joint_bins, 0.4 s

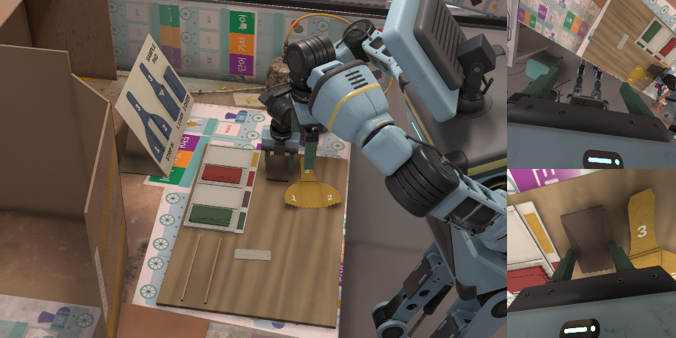R joints 64 79 -82 102 74 -60 133, 355 -477 796, 0 1 -100, -96 27 0, 59. L joints 146 17 -93 77 -54 106 -116, 433 68 1325, 0 0 -100, 0 -100 0, 110. Torso joints 482. Base. Camera 735 1190 2251, -13 -75 -65, -99 16 3

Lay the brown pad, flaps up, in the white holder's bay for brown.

143 118 139 127 134 101 62 130 128 128 128 127 128 128 128 255 128 128 128 128
